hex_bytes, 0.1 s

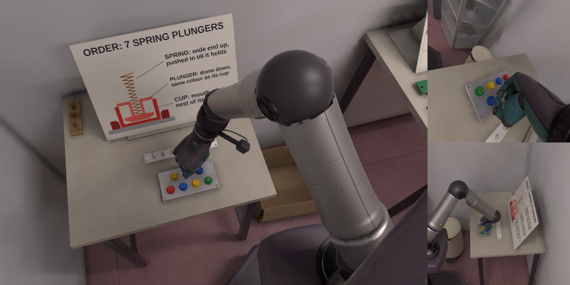R -68 868 377, -1 99 13, -69 9 -72, 0, tips 17 37 107, 19 52 108, 7 43 71, -10 41 63, -21 40 57. Base. Camera 898, -2 88 47, 100 2 0

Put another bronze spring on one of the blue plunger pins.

8038038077E1805802FFF800800800800800800800800800800800800800800800800800800
